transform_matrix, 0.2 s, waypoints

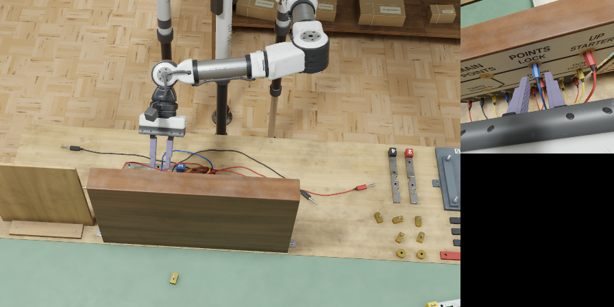R 360 -660 258, 43 -57 -70, -79 -61 1, 26. Base. Camera 1041 -1205 1596, -36 43 -83, 74 67 3
matrix: 0.440 -0.790 0.427 0.360 -0.551 -0.613 -0.566 -0.660 0.709 0.014 -0.705 0.258; gripper: 0.026
base: 0.000 0.000 0.000

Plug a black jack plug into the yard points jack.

matrix: 0.360 -0.867 0.345 0.322 -0.606 -0.498 -0.620 -0.645 0.710 0.014 -0.704 0.279
